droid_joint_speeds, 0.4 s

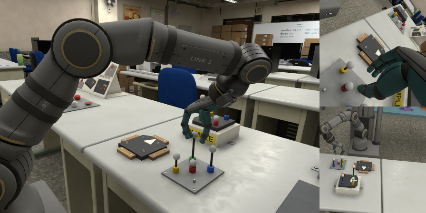R joints 28 31 -3 70 32 101 -124, 449 -135 106, 0 1 -100, -5 100 1, 27, tips 13 20 104, 18 59 105, 4 59 105. Torso joints 327. Base. Camera 34 -434 326, 67 69 -28, 72 -69 2

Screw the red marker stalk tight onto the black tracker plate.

[0.00, 0.03, 0.01, 0.13, -0.02, -0.15, -0.07, 0.67, 0.000, 0.000, 0.000, 0.000, 0.000, 0.000, 0.000, 0.000, 0.000, 0.000, 0.000, 0.000, 0.000]
